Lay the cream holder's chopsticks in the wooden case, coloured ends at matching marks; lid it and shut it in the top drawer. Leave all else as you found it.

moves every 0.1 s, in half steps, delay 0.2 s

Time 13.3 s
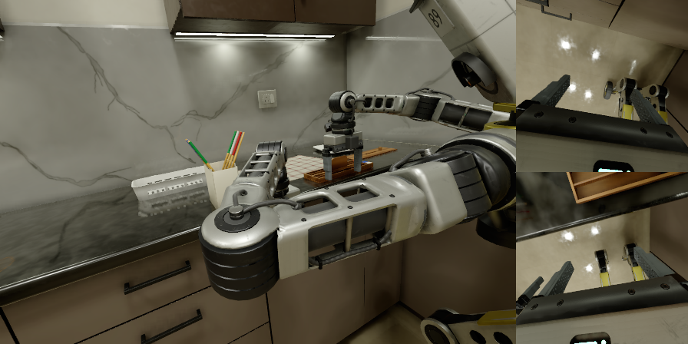C516 R560558428500600500590500544110e629514444 L503581379500600500590500544110e490536309

hold
R500498500 L500498500
R500490500e500490500 L500490500e500490500
R500478500e500478500 L500478500e500478500
R500468500e500468500 L500468500e500468500
R500462500e500462500 L500462500e500462500
R500454500e499456498 L500454500e500458500
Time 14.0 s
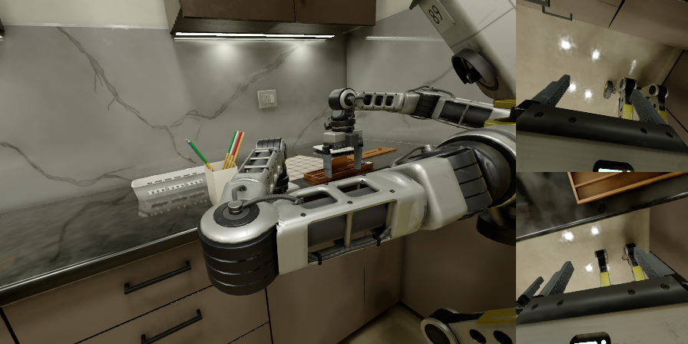C516 R560556428500600500590500544110e629512444 L503578379500600500590500544110e490534309

R500452500e499456498 L500452500e499460503
R500458500e500460500 L500458500e500462500
R500458500e500460500 L500458500e500460500
R500462500e500462500 L500460500e500460500
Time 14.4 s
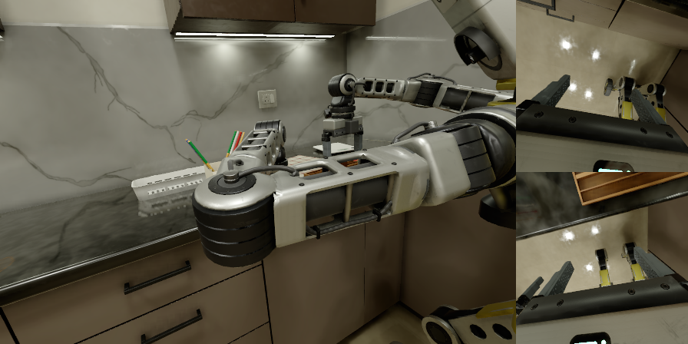C516 R560546428500600500590500544110e629502444 L503568379500600500590500544110e490525309

R500462500e500462500 L500462500e500462500
R500464500e500462500 L500464500e500462500
R500462500e500462500 L500464500e500462500
R500464500e500464500 L500464500e500462500
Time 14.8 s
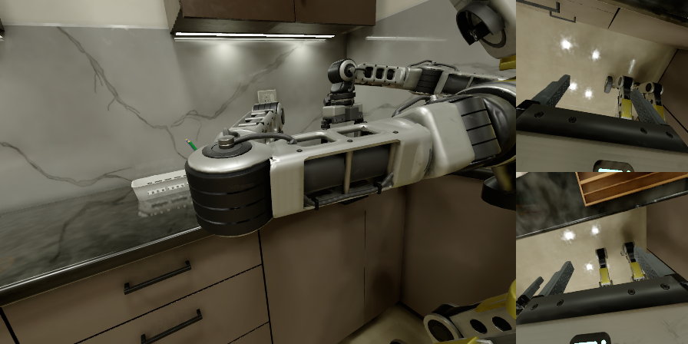C516 R560537428500600500590500544110e629494444 L503559379500600500590500544110e490517309

R500464500e500464500 L500464500e500464500
R500466500e500464500 L500464500e500466500
R500464500e500464500 L500466500e500466500
R500466500e500464500 L500466500e500464500
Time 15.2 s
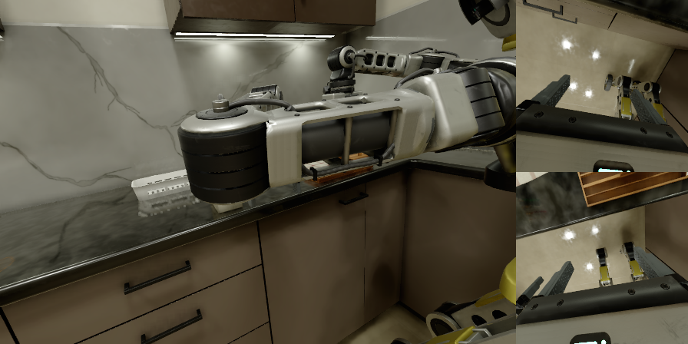C516 R560529428500600500590500544110e629485444 L503551379500600500590500544110e490508309

R500464500e500464500 L500462500e500464500
R500464500e500464500 L500464500e500464500
R500462500e500464500 L500464500e500464500
R500464500e500464500 L500464500e500464500
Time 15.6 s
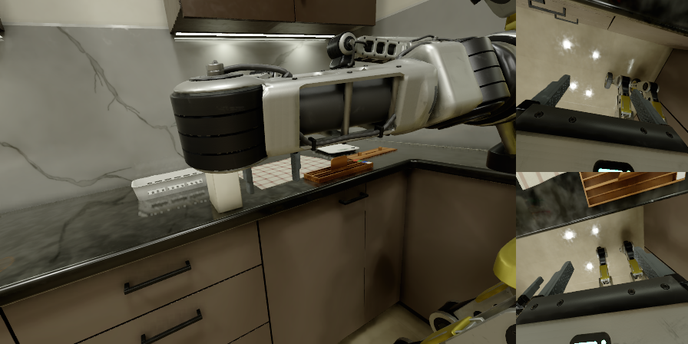C516 R560521428500600500590500544110e629477444 L503543379500600500590500544110e490500309

R500466500e500466500 L500466500e500464500
R500468500e500466500 L500468500e500466500
R500466500e500466500 L500466500e500466500
R500466500e500466500 L500466500e500466500
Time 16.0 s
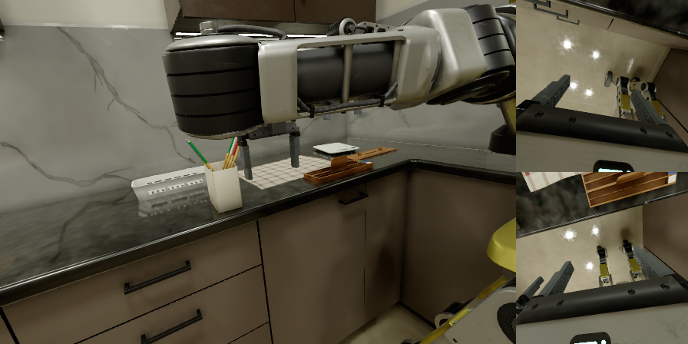C516 R560513428500600500590500544110e629469444 L503535379500600500590500544110e490492309

R500468500e500468500 L500468500e500466500
R500474500e499472503 L500474500e500468500
R500484500e499476503 L500482500e501472497
R500494500
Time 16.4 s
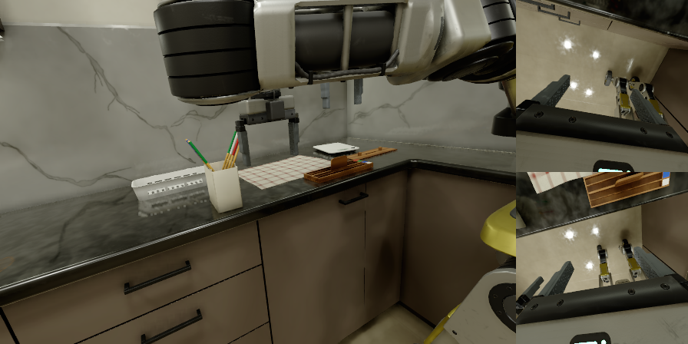C516 R560505428500600500590500544110e629462444 L503528379500600500590500544110e490485309

hold
hold
hold
hold
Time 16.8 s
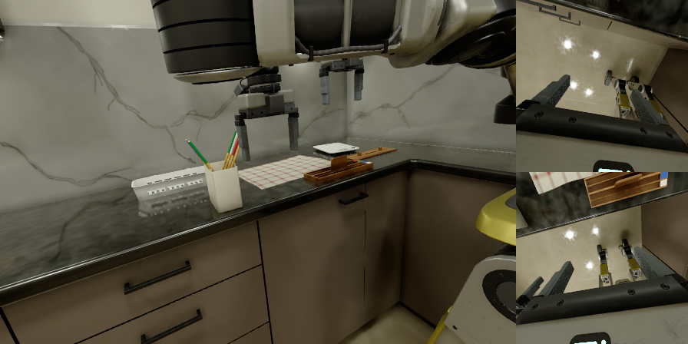C516 R560503428500600500590500544110e629459444 L503526379500600500590500544110e490481309

B500500499
B499500489
B498500473
B497500456
L502500504 B496500446
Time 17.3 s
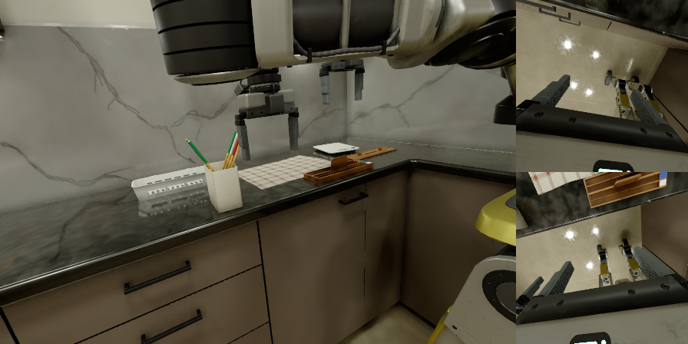C516 R561503428500600500590500543110e630459444 L504526380500600500590500543110e490481310

R503500501 B496500443
B496500449
B497500461
B498500479
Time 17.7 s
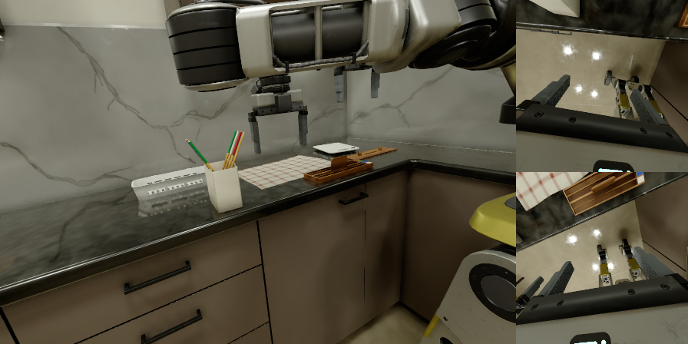C516 R575503434500600500596500529110e646459439 L512526396500600500596500529110e487481329

R497500500 L499500498
L498500497
hold
hold
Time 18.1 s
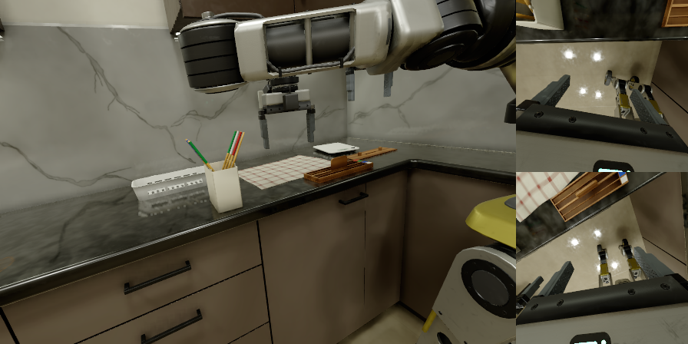C516 R583503436500600500598500521110e654459436 L516526403500600500598500521110e486481338

hold
E490504
E466514
E440524
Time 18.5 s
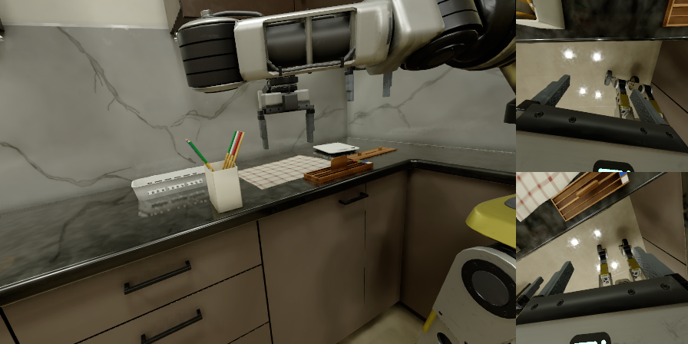C516 R582503436500600500598500521110e654459436 L516526403500600500598500521110e486481338

E426530
E435526
hold
hold
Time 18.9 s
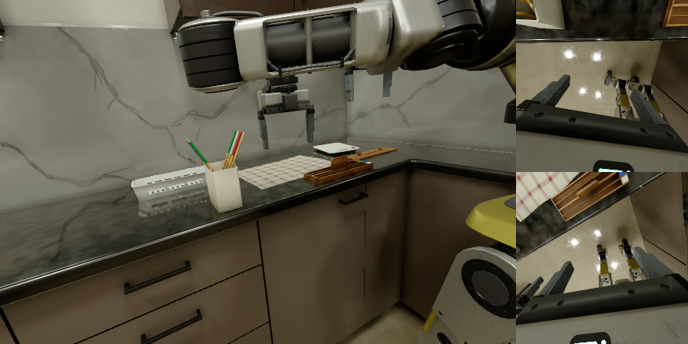C516 R582503436500600500598500521110e654459436 L516526403500600500598500521110e486481338

hold
hold
hold
hold
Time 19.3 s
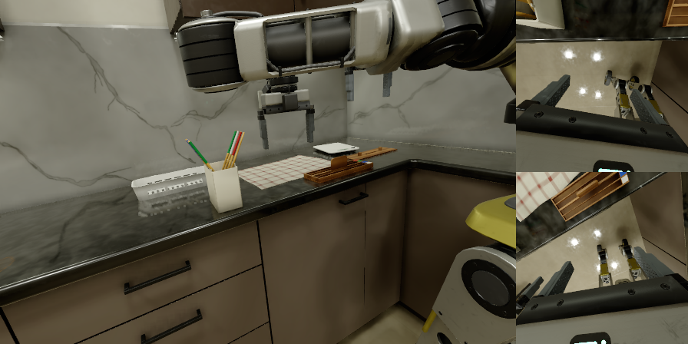C516 R582503436500600500598500521110e654459436 L516526403500600500598500521110e486481338

hold
R538504511 L474512507502492518485
R578510523 L445524514506482538460
R603512532 L433528518511478548461
R614512535 L429528517517478554460
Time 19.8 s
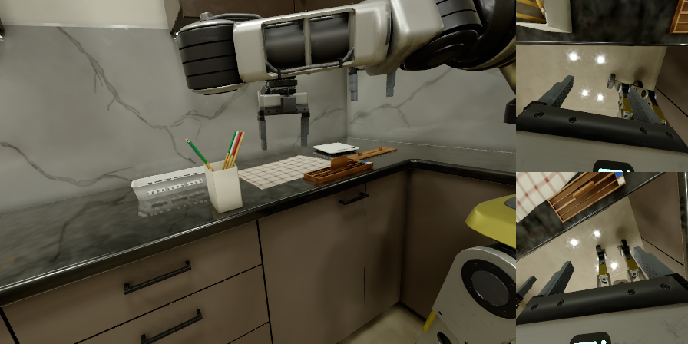C516 R588504438500600500598500521110e657459437 L512528404490600501596509526083e486482338

R619514533 L434524516524482559466
R621514534 L443516517529486558484
R620514536 L453504520536492555500
R618512535e601514466 L463494519541496554500
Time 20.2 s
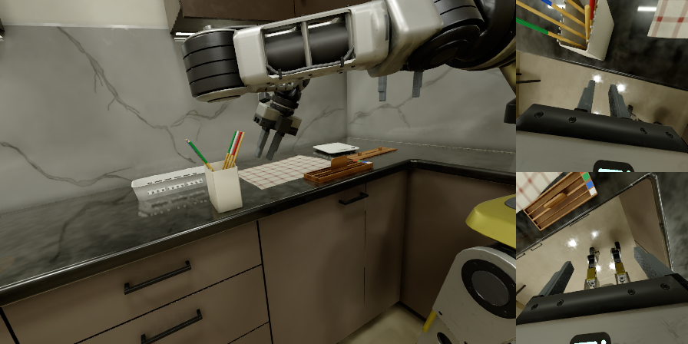C516 R613507445499600500598500521110e681463438 L497533408450586511580541544015e486484340

R618512535e597512459 L476484522545502549500
R615512533 L485474526547508545500
R597512528 L494464527549514542500
R571508520 L500456526550518538500
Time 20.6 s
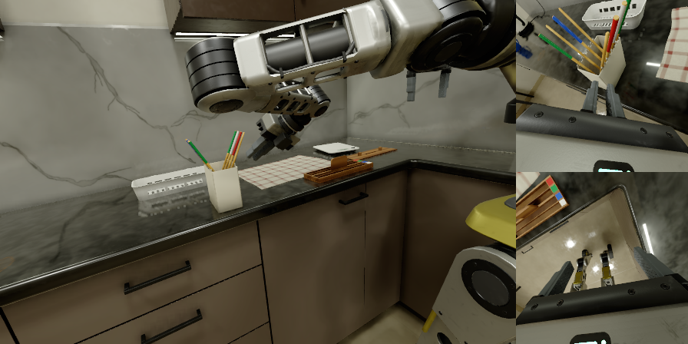C516 R643510454499600500598501521110e709468428 L490531413421550535560551562015e487488340

R537504513 L503458521542518528500
L503466517528516519500
L501480510515510510500
R498500499
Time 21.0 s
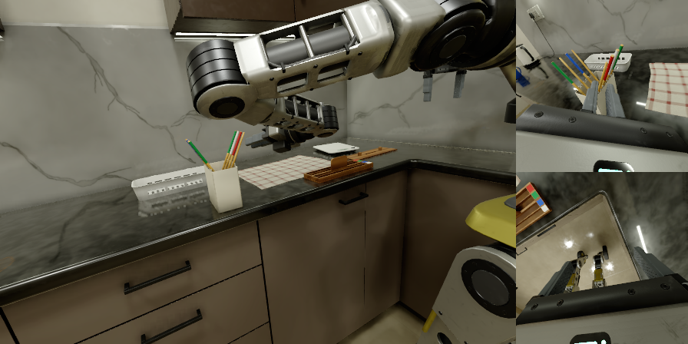C516 R653511457500600500598500521110e715470424 L490523417419520555557544569015e487489338

L500498500
hold
L499500502
L486502510500498500500
L475506520
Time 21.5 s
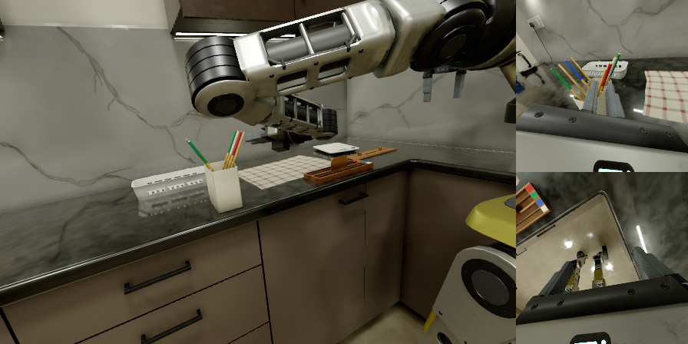C516 R653512457500600500598500521110e715470424 L490521418420516558558543569015e487489337

L473506523
L475504520502500501500
L482504512
L490502508500500500485
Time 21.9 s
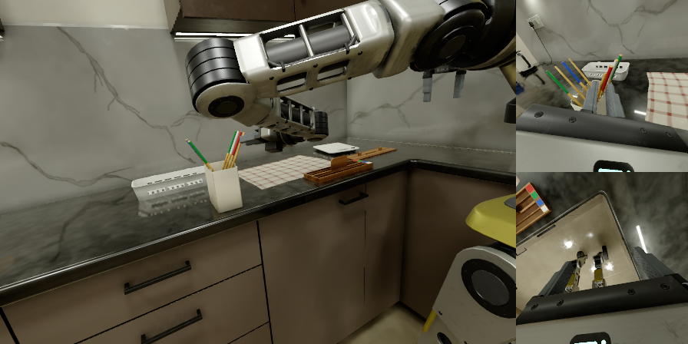C516 R653511457500600500598500521110e715470424 L485522422419515557557543570015e487489338

hold
hold
hold
L498496499
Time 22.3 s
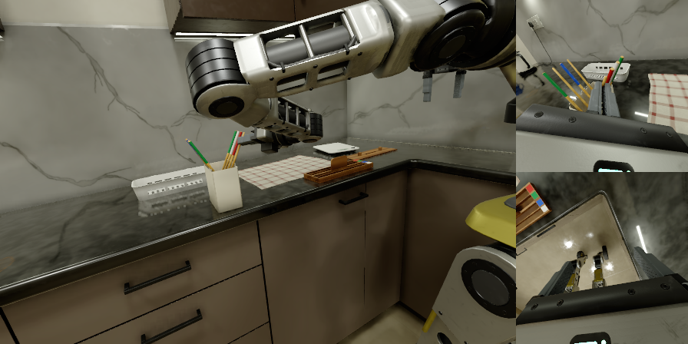C516 R653511457500600500598500521110e715470424 L483523423419515557557543570004e487489338

L495468497503500492500
L489432495507500483500
L486406493510500478500
L479392491511500476500
L475388491512500474500
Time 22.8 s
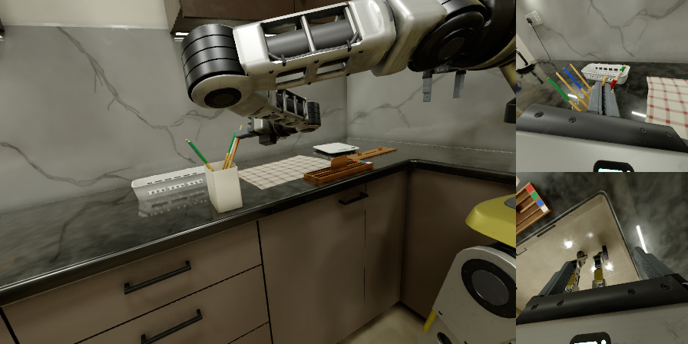C516 R653511457500600500598500521110e715470424 L481513423421520557561535571004e487481331

L474390488512500472500e515468445
L479400491509496465500e508492474
L489420498506492458500
L517466511502486453500
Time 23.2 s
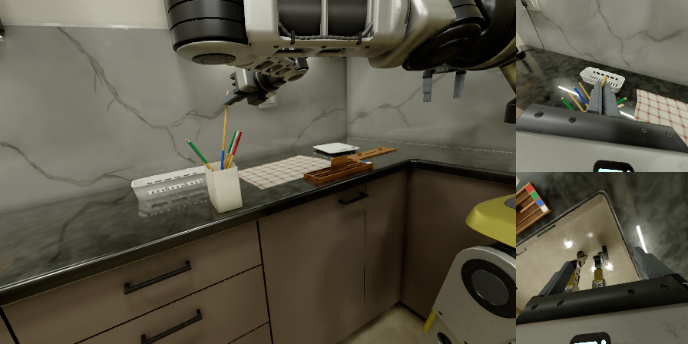C516 R653512457500600500598500521110e715470424 L477491421425529559565519574004e489474322

L542510523498482448500
L559542534495480449500
L569560541496478452500
L577574544496476452500
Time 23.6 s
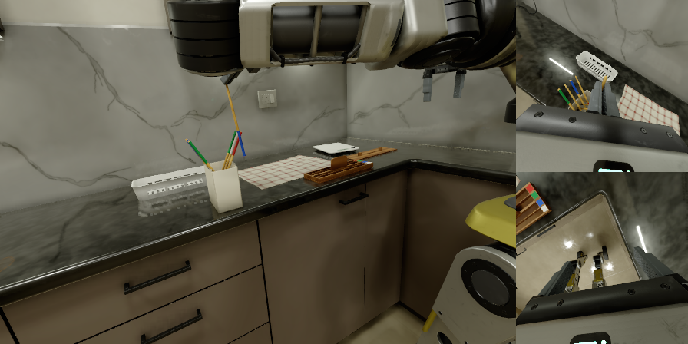C516 R653511457500600500598500521110e715470424 L480482422434553553560494580004e487477332

L582582547494476451500
L583586545496476452500
L583588545496474455500
L582588542496474455500
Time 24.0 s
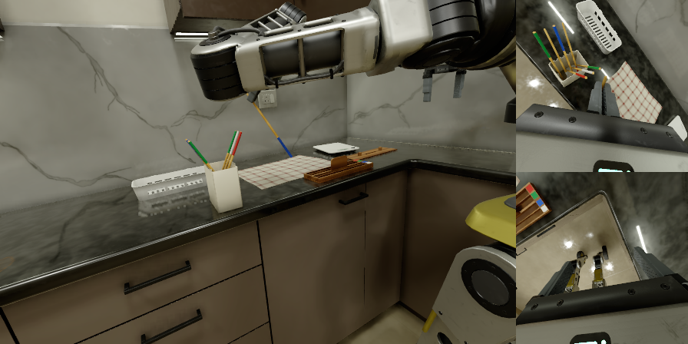C516 R653511457500600500598500521110e715470424 L496497432450577541539478589004e487484355

L582588542498474456500
L582588542499474454500e524542540
L583588541499472454500e524542533
L583588538499472454500
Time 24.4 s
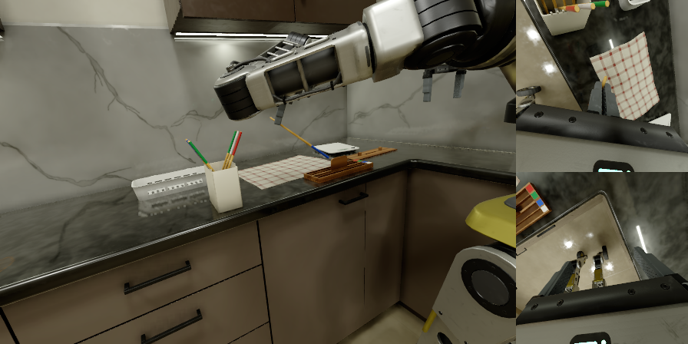C516 R653511457500600500598500521110e715470424 L515517442473591530511472595004e493494369

L581584537500472452500
L579580536502472453500
L576574534501472455500
L563558527501476462500
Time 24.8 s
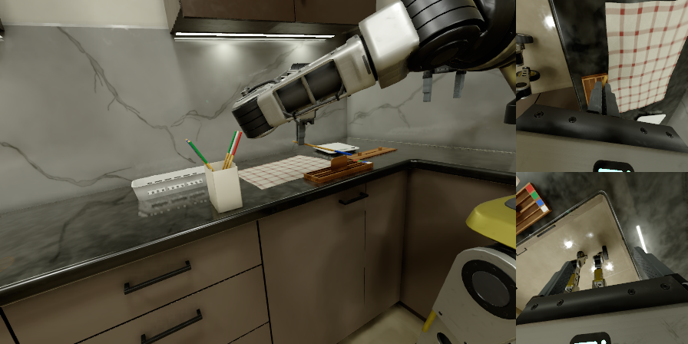C516 R653511457500600500598500521110e715470424 L533536450501596526480474595004e499504376

L544542520503482473500
L522522510502492487500
hold
L500498500500500500500
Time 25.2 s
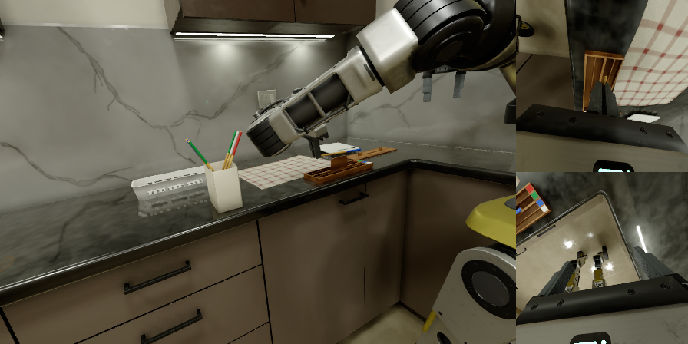C516 R653511457500600500598500521110e715470424 L547550456523593529457483589004e505514377

hold
L498498503
L485496523504502493500
L472494542508502488500
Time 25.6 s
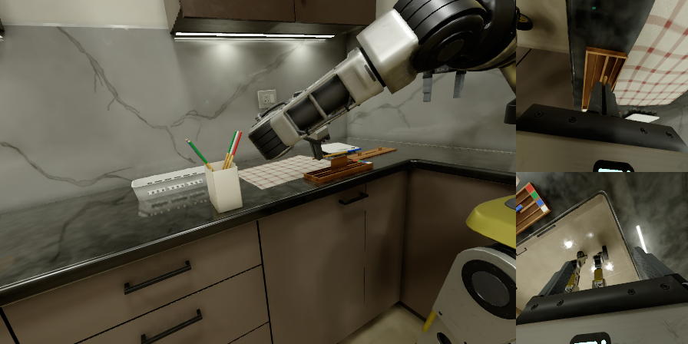C516 R653511457500600500598500521110e715470424 L548550457524592529456483588004e505515377

L472508542507502490500
L482524531
L492542516502500501500
L499554504499500504500
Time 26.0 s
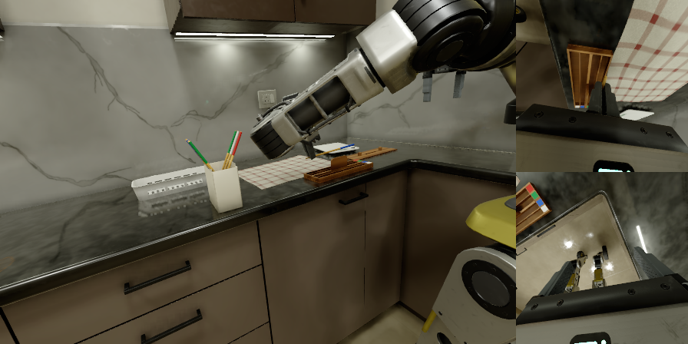C516 R652511457500600500598500521110e715470424 L543551465531589533456483588004e506515378

L504550501497500505500
L505534503498500506500
L505522503
L503512502499500502511
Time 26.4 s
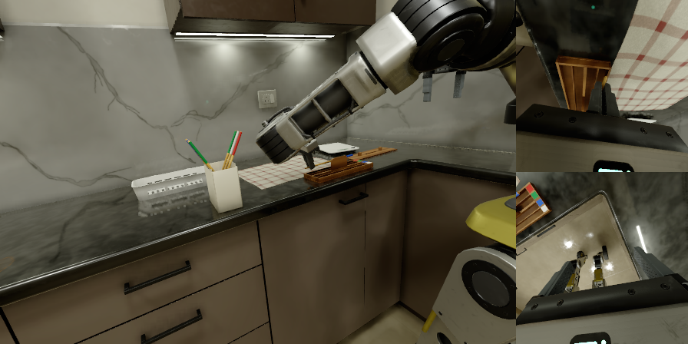C516 R653511457500600500598500521110e715470424 L543561466528591532457483589004e509518379

hold
L500500500
hold
hold
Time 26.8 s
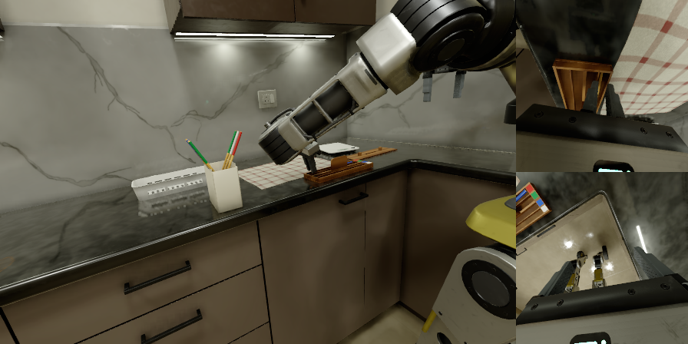C516 R653511457500600500598500521110e715470424 L544564467527591531457482589015e510519380

hold
L495476497498506513500
L490452493498512528500e491466518
L482452491498518539500
L472466484497522548500
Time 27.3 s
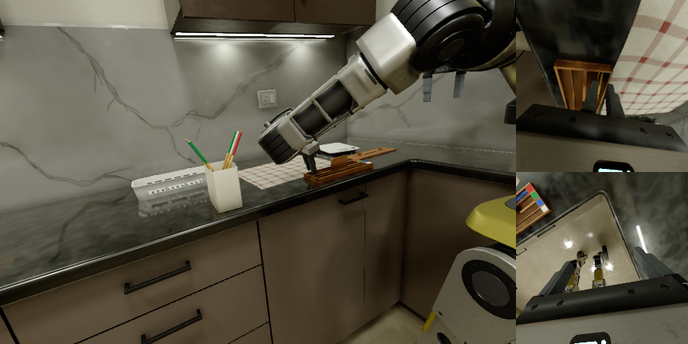C516 R652511457500600500598500521110e715470424 L543562466524592530460481590015e510518381

L466474480497524551500
L461476476497524551500
L457476471497522551500
L453476466498522554500
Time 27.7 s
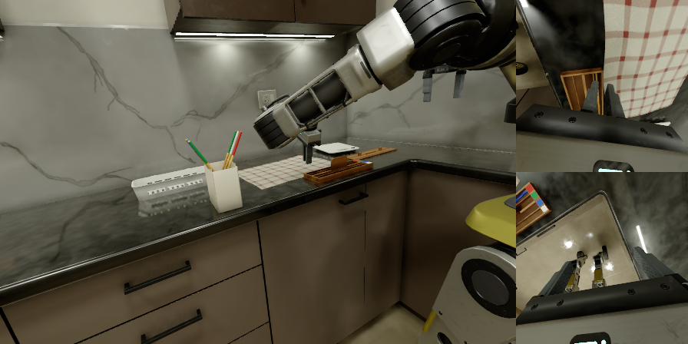C516 R653512457500600500598500521110e715470424 L538553463496596527482472594015e508511384

L449476464498522554500
L446474462499522552500e474476481
L444476458499522552500e472474474
L440476456499522552500
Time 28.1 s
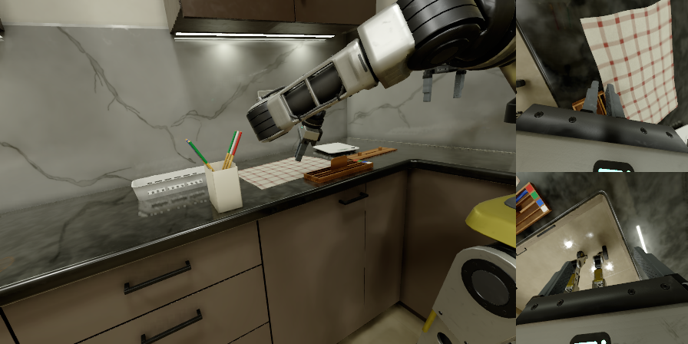C516 R653512457500600500598500521110e715470424 L527548456462588530511472595015e504506382

L440476456497520551500
L440476456498520554500
L442474454498520554500
L442474454499520552500
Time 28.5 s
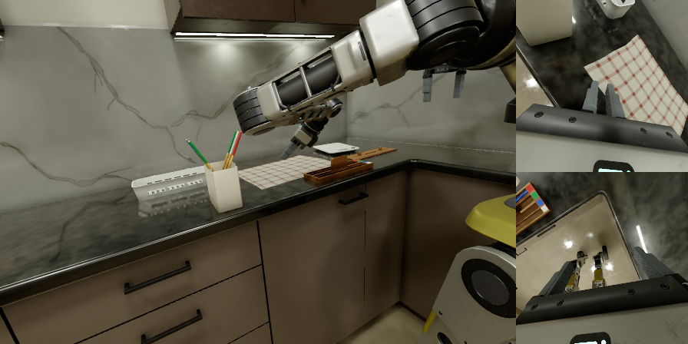C516 R653511457500600500598500521110e715470424 L513541445434564539539485591015e496501373

L443476455499520552500
L448476456498520554500
L449474457498520554500
L453474459498520554500
